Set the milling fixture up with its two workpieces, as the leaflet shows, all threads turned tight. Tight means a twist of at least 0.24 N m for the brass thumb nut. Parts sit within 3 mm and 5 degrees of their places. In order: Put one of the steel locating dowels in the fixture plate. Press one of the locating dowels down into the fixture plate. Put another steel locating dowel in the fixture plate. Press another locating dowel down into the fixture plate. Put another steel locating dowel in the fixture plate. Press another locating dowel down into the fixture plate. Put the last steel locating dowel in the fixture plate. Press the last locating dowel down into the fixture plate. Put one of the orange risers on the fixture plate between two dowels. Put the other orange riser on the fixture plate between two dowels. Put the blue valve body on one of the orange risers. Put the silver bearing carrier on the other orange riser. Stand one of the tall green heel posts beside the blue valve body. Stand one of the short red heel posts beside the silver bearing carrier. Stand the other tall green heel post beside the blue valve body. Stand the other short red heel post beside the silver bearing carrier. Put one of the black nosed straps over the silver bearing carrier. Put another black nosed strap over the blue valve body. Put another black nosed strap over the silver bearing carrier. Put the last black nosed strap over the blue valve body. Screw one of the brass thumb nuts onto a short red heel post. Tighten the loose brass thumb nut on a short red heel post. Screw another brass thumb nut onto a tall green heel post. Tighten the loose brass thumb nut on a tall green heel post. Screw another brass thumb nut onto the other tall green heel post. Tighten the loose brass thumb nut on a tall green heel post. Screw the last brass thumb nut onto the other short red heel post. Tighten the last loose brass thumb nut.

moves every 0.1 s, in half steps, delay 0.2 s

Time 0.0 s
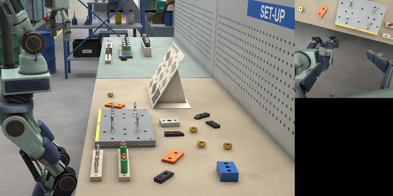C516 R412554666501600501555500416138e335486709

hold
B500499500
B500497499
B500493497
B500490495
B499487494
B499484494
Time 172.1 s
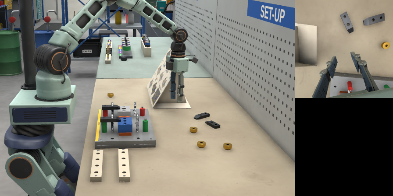C516 R538624693499600500546500411050e462509672

R593524513501482497500
R590526512501484497500
R569528509
R546528507501496497500
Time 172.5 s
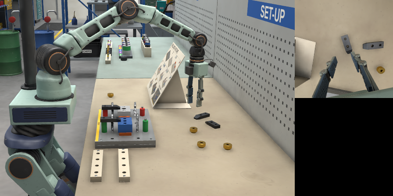C516 R559630695500600500558500419050e478527671

R522518505
hold
hold
R500498500500500500500
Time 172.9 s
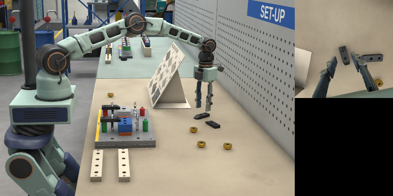C516 R567635696500600500561500421050e486541670

hold
hold
R501520497
R501540497
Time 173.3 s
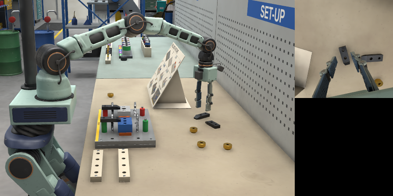C516 R567634696500600500561500421050e486541670

R501546497
R500536500
R500520500
hold
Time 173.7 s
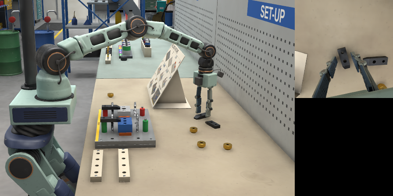C516 R567642696500600500561500421050e487544670

hold
R500498500500500500466
hold
hold
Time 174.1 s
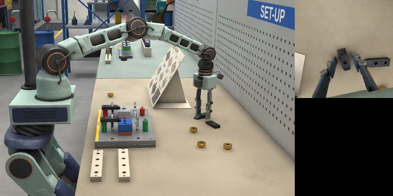C516 R567644696500600500561500421050e488545670

hold
hold
hold
hold
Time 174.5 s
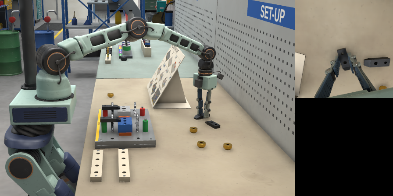C516 R567643696500600500561500421027e488545670

hold
R490478498
R478456495502502499500
R453446490502508499500e457416512
R427450482500516500500e441400515
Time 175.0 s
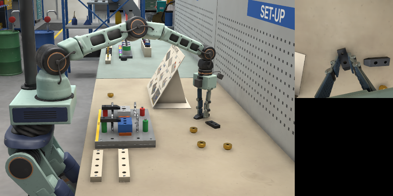C516 R566642695500600500561500421027e487543670

R412456478498520501500
R408462476499522503500
R405466475499524503500
R405464477499526503500
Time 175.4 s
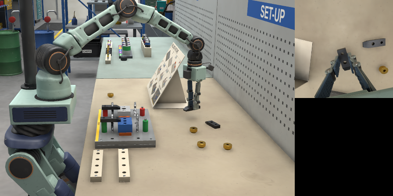C516 R552632692501600501552500415027e475522672

R402464477499526503500
R406466477497524504500
R408466476497524504500
R405466477499524503500e426446480
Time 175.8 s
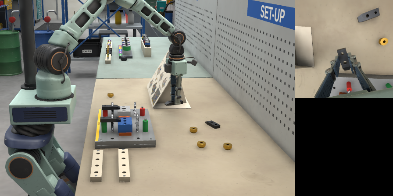C516 R532624687501600502535501407027e459505670

R406468477498524501500
R406472477498524501500
R412482478499520503500
R419494479499518503500
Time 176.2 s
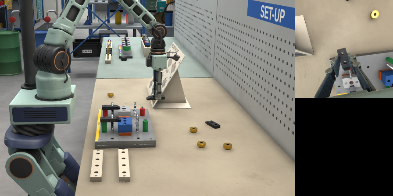C516 R511617682501600501518501402027e443492664

R444512485
R467524492499504503500
R486518498
R496506500
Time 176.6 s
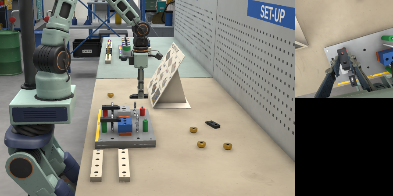C516 R494616678501600501505501400027e432486657

hold
hold
hold
R502502499
R504504498500498500500
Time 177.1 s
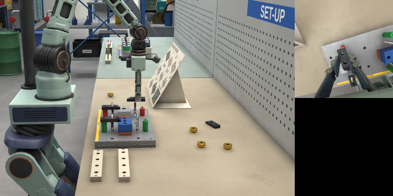C516 R492618677500600500504500400027e433486658

R502506499
R500508500
R500510500
R500510500
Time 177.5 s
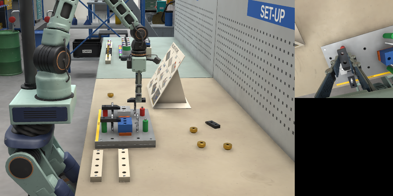C516 R493620677500600500505500400027e434487659

R500508500
R500508500
R500508500
R500510500
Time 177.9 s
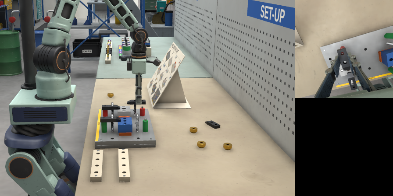C516 R493622677500600500505500400027e435487660

R500510500
R500508500
R499508498
R499510498
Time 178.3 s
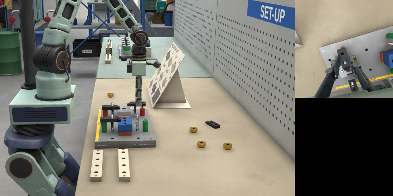C516 R493624677500600500505500400027e436488661

R500510500
R500508500
R500508500
R500508500
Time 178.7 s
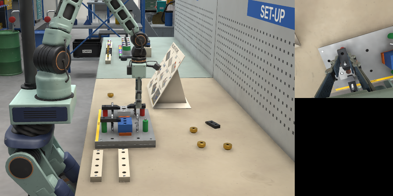C516 R493626677500600500505500400027e437489662

hold
R500504500
hold
hold
R500500500
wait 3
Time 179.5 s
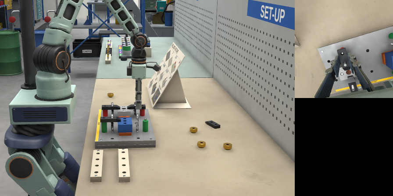C516 R493627677500600500505500400027e438490663

hold
hold
hold
hold
R500500500500500500517
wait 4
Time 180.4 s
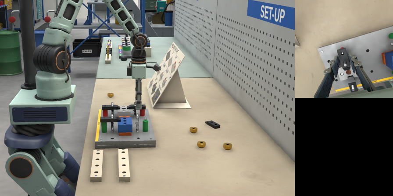C516 R493627677500600500505500400039e438490663

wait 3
R500476500
R502454499500500500506
R510446497
R523452498500504500500
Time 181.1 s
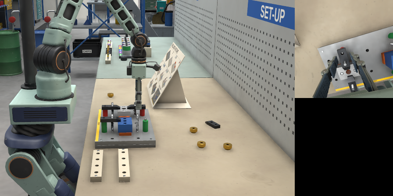C516 R493626677500600500505500400044e437489662

R547470495500512500500
R565490493500522500500
R578504491500528500500
R578512491500532500500
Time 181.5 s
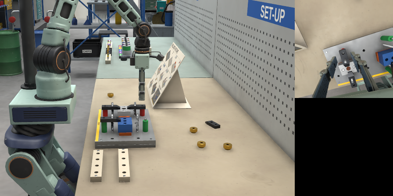C516 R498615677500600501501501400050e435487658

R577516489500534500500
R575518490499534498500
R578518491501536497500
R574518493502536499500e549544527
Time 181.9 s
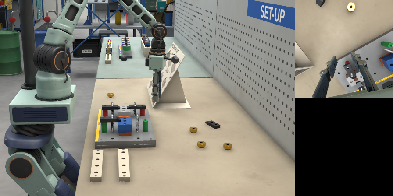C516 R515617674499600501478500402050e446494665

R575518490500534500500
R576518492499534498500
R576518492501534497500
R575516490501534497500
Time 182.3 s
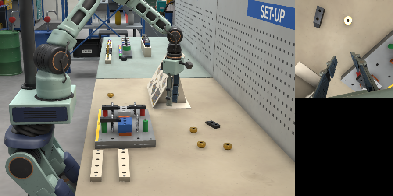C516 R532622672499600501452500412050e458504670

R577518489499534498500
R578518491501534497500
R578518491501536497500
R577518489501534497500
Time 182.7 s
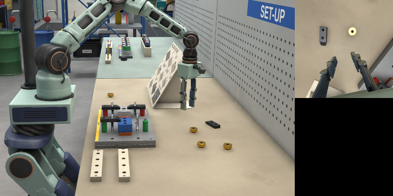C516 R548625670500600500431500427050e470516672

R578520491501532497500
R576522492502530499500
R561526493500520500500
R542528495501510497500
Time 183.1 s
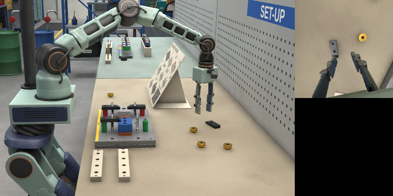C516 R565630668500600500415500448050e482531669

R521518498
hold
hold
R501500502500500500500
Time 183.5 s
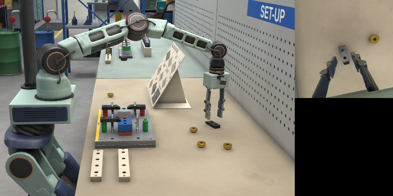C516 R575635667500600501410500457050e490542664

hold
hold
R498520496
R496538497
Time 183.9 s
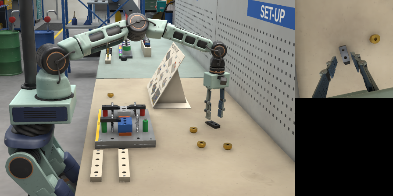C516 R575635667500600501410501457050e490542664

R497542499498498501500
R500534500
R502520499
hold
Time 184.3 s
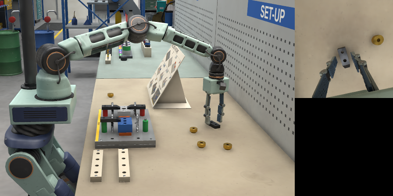C516 R575641667500600500410500456050e490545664

R500498500
R498498501500500500466
hold
R500500500
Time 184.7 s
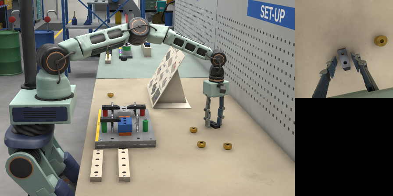C516 R575644666500600500410500456050e491547664

hold
hold
hold
hold
